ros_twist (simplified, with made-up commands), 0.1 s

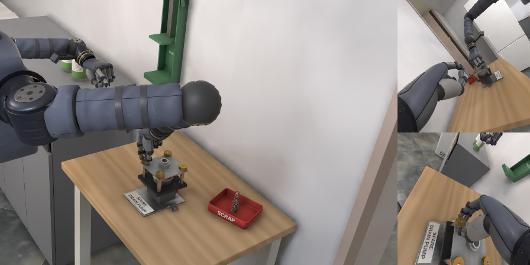R 459 -93 132, 1 0 -100, 33 94 1, 17, tips 14 30 124, 24 63 125, 6 62 125, -10 42 56, -22 41 51. L 502 221 201, 3 -64 -77, -3 77 -64, 0, tips 32 -78 95, 29 -109 121, 6 -40 64, -10 -38 59, -22 -37 55. Camera -302 -1082 958, 61 62 -50, 76 -64 12

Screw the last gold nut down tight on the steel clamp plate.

right_twist: {linear: {x: -0.011, y: 0.001, z: 0.000}, angular: {x: 0.02, y: 0.03, z: -0.60}}
right_gripper: {position: 0.002}
right_thumb: {thumb_x: 0.000, thumb_y: 0.000, thumb_z: 0.000}
right_index: {index_x: 0.000, index_y: 0.000, index_z: 0.000}
right_middle: {middle_x: 0.000, middle_y: 0.000, middle_z: 0.000}
right_ring: {ring_x: 0.000, ring_y: 0.000, ring_z: 0.000}
right_little: {little_x: 0.000, little_y: 0.000, little_z: 0.000}
left_twist: {linear: {x: 0.000, y: 0.000, z: 0.000}, angular: {x: 0.00, y: 0.00, z: 0.00}}
left_gripper: {position: 0.000}
left_thumb: {thumb_x: 0.000, thumb_y: 0.000, thumb_z: 0.000}
left_index: {index_x: 0.000, index_y: 0.000, index_z: 0.000}
left_middle: {middle_x: 0.000, middle_y: 0.000, middle_z: 0.000}
left_ring: {ring_x: 0.000, ring_y: 0.000, ring_z: 0.000}
left_little: {little_x: 0.000, little_y: 0.000, little_z: 0.000}
